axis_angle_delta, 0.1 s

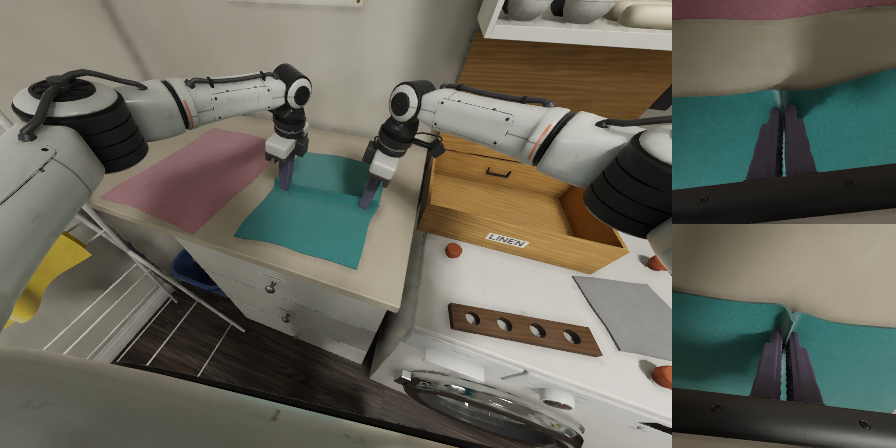R 576 19 78, 3 22 -97, -99 14 0, 6. L 608 245 78, 4 23 -97, 99 -14 0, 5. Base. Camera 145 14 482, 64 12 -76, 18 -98 0

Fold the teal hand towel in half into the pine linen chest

right position: 0.0 0.0 0.4; rotation: -0.68 0.67 0.29 0.1; gripper: 0.7
left position: 0.0 0.0 0.3; rotation: 0.17 0.98 -0.07 0.3; gripper: 0.0
base: 0.0 0.0 0.0
